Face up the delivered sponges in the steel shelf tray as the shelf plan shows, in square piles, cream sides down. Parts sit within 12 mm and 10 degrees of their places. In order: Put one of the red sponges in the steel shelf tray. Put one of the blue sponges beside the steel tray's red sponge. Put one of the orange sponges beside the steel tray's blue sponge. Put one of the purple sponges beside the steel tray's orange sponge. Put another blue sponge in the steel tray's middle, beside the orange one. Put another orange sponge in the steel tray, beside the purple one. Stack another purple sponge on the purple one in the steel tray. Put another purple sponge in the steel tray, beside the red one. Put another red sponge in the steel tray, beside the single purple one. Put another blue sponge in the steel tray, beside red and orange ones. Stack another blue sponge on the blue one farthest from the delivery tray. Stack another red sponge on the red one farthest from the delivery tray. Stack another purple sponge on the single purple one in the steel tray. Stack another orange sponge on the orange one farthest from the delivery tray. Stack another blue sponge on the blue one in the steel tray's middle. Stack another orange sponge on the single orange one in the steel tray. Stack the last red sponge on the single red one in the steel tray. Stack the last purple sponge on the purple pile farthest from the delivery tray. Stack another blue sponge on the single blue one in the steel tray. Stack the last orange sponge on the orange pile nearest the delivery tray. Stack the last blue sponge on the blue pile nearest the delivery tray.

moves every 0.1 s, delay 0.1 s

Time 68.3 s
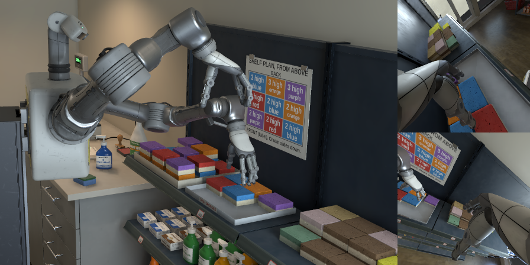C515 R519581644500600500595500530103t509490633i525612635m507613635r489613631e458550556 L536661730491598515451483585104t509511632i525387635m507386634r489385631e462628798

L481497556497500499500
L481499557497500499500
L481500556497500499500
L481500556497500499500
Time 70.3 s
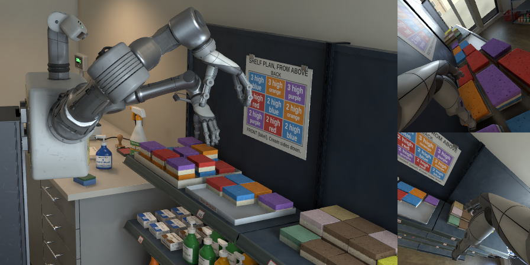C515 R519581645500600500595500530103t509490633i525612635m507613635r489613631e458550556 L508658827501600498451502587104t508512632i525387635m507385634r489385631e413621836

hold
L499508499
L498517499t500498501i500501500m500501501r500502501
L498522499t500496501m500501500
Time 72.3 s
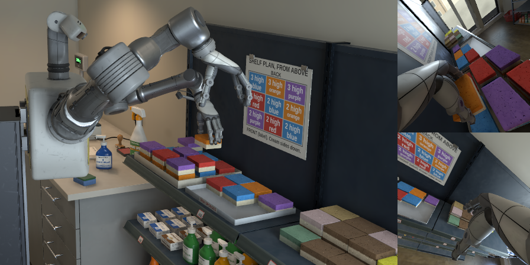C515 R518581645500600500595500530103t509490633i525612635m507613635r489613631e458550556 L512653815501600498451502587096t509505634i525392636m507393635r489393632e417621835

L517501446t498495500m500502500r500501500
L516500446t498495500r500502500
L516501446t498495500
L516501446t498496500i500503500m500502500r500502500
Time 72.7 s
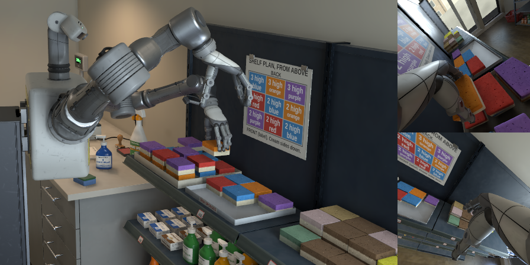C515 R519581645500600500595500530103t509490633i525612635m507613635r489613631e458550556 L519654793501600498451502587094t510504634i525393636m507394635r489394632e425625830

L517501447t498497500i500502500r500501500
L517501446t498498500i500501500m500501500
L517501446t498499500i501499500
L516501447500501499500t498500500m500499500
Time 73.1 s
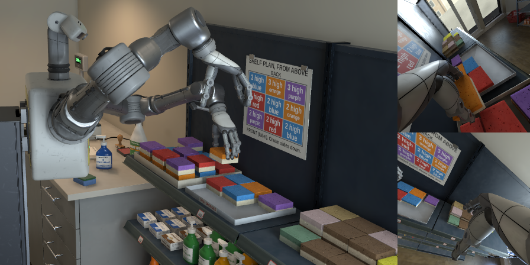C515 R519581645500600500595500530103t509490633i525612635m507613635r489613631e458550556 L526655771501600498451502587092t510503634i525395636m507395635r489395631e437628823

L516501447t499500500
L516501447t500499500i499501500m500501500
L516501446m500501500
L516501447
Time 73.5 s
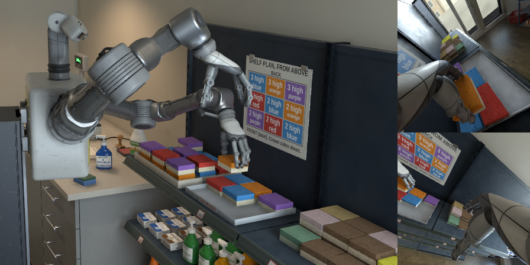C515 R519581644500600500595500530103t509490633i525612635m507613635r489613631e458550556 L533655748501600498451502587094t510505634i526394636m507394635r489395631e449630812

L517501447
L517501448
L516500448
L516501448t500499500
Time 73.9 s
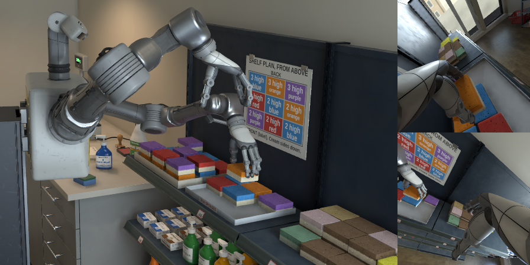C515 R519581644500600500595500530103t509490633i525612635m507613635r489613631e458550556 L540656726500600498452502587094t510504634i525394636m507395635r489395631e461631798

L515503450t499499500
L513509457t499499500
L510515468t499499500
L505516482t499499500
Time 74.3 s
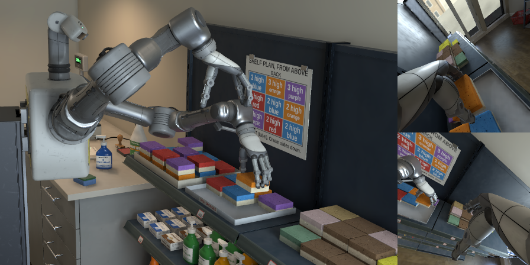C515 R519581644500600500595500530103t509490633i525612635m507613635r489613631e458550556 L547658705501600499452502587094t510504633i525394636m507395635r489395631e470630782

L501513494
L499507501
hold
hold
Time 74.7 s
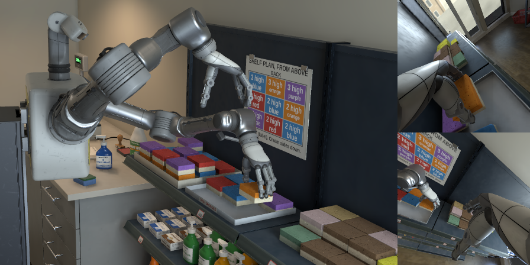C515 R519581644500600500595500530103t509490633i525612635m507613635r489613631e458550557 L549664700501600498451502587094t510505633i525394636m507395635r489395631e470633777

L499500500
hold
L499504500500500499500
L498510501
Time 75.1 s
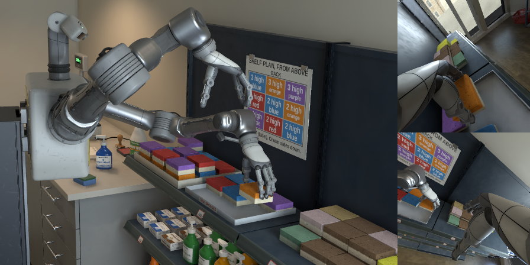C515 R519581644500600500595500530103t509490633i525612635m507613635r489613631e458550556 L549664700501600498451502587094t510505633i525394636m507395635r489395631e471633777

L498518501500499499500
L498522502
L500522501
L501518501
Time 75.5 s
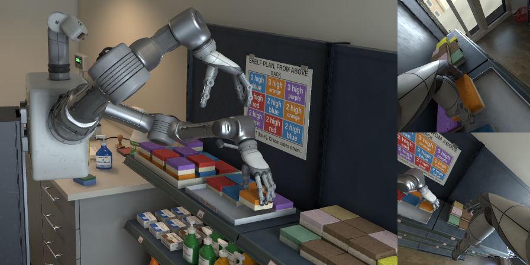C515 R519581644500600500595500530103t509490633i525612635m507613635r489613631e458550556 L549671700502600498451503587094t510505633i525394636m507395635r489395631e469637777

L501512501
L500506501t500501500i500499500m500499500r500499500
L500501500
L499500500t500502500i500498500m500498500r500498500
